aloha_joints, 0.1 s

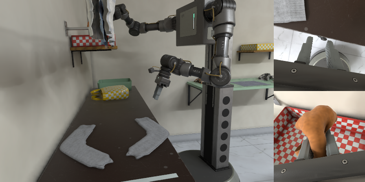R joints 84 42 -51 93 -67 -25 102, 724 -252 1346, 80 33 -50, 38 -92 0, 21. L joints 7 16 -36 117 60 -97 -28, 451 220 907, 37 -5 -93, -13 -99 0, 28. Torso joints 885. Base. Camera 818 1207 1162, -25 -95 -20, -96 26 -4
[0.115, 0.285, -0.628, 2.042, 1.045, -1.688, -0.486, 0.25, 1.464, 0.733, -0.887, 1.627, -1.170, -0.445, 1.783, 0.19, 0.885, 0.000, 0.000, 0.000]

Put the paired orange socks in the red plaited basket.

[0.115, 0.285, -0.627, 2.042, 1.045, -1.689, -0.487, 0.25, 1.508, 0.662, -0.946, 1.393, -1.227, -0.385, 1.680, 0.18, 0.885, 0.000, 0.000, 0.000]
